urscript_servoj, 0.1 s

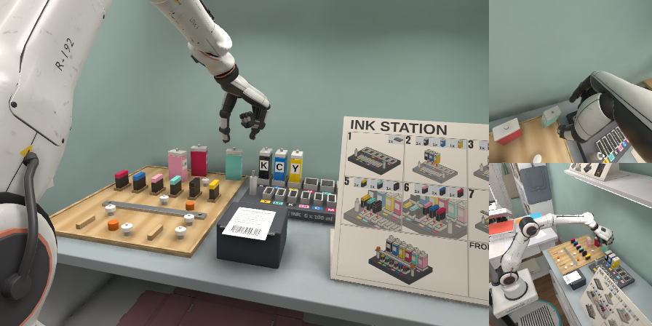R joints -2 32 75 -41 48 55, 837 -15 159, 16 15 -97, 71 -70 1, 44, tips 21 21 177, 21 111 178, 9 62 105, -14 57 94, -30 55 85. Torso joints 472. Base. Camera -72 -251 347, 93 23 -28, 24 -97 2
servoj([-0.0383, 0.5569, 1.3125, -0.7243, 0.8357, 0.9615])
rq_move(173)
set_thumb([0.021, 0.021, 0.177])
set_index([0.021, 0.111, 0.178])
set_middle([0.009, 0.062, 0.105])
set_ring([-0.014, 0.057, 0.094])
set_little([-0.030, 0.055, 0.085])
set_torso([0.472])
set_base([0.000, 0.000, 0.0000])

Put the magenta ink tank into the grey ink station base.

servoj([-0.1230, 0.6002, 1.2599, -0.8738, 0.9624, 1.2039])
set_index([0.021, 0.110, 0.178])
set_ring([-0.014, 0.057, 0.093])
